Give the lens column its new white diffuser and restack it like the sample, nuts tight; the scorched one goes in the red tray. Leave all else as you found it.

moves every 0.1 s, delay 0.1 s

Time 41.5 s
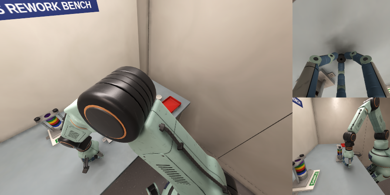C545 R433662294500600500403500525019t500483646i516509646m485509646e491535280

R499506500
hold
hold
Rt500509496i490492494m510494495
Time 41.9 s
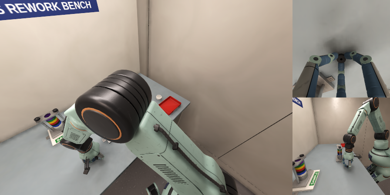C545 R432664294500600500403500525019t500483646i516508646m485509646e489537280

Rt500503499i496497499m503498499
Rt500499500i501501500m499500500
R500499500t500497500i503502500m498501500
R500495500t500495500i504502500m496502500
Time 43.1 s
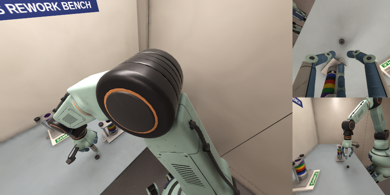C545 R434639300500600500423500564035t500474646i522513646m478513646e501527278

R503472515500534500500
R503476515500534500500
R503479515500534500500
R503482515500534500500
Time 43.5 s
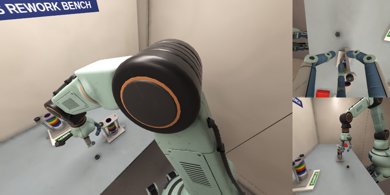C545 R435626307500600500471500596035t500474646i522513646m478513646e507523278

R504483515500535500500
R504485514500535500500
R503487514500534500500
R503490514500533500500
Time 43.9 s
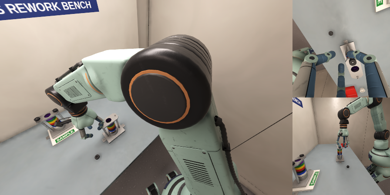C545 R437619313500600500523500597035t500474646i522513646m478513646e510522279

R503492515500534500500
R504495515500535500500
R504499514500534500500
R504504514500533500500
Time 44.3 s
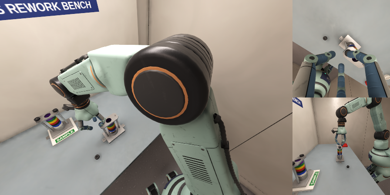C545 R438617319500600500563500578035t500474646i522513646m478513646e510523280

R503510513500531500500
R502516510500524500500
R501521507500517500500
R501517504500509500500
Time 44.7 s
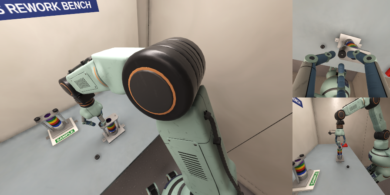C545 R440623324500600500590500543035t500474646i522513646m478513646e508525284

R500511501
R500505500
hold
hold
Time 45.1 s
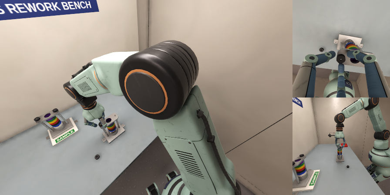C545 R440626325500600500591500541035t500474646i522513646m478513646e507526285

R500500499t500504500i496498500m504498500
R500500499500499500500
Rt500504500i496498500m504498500
Rt500504500i496498500m504498500
R500500500500499500500t500504500i496498500m504498500
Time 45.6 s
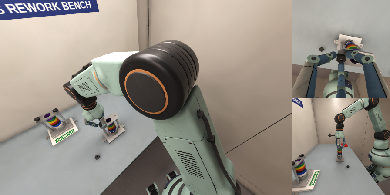C545 R440626325500600500591500542025t500479646i518510646m482511646e507526285

Rt500504500i496498500m504498500
R500500500500499500500t500504500i496498500m499500500
R500500500500494500500t500502499i497498498m503498498
R500500500500475500500t500506497i492495495m510494495
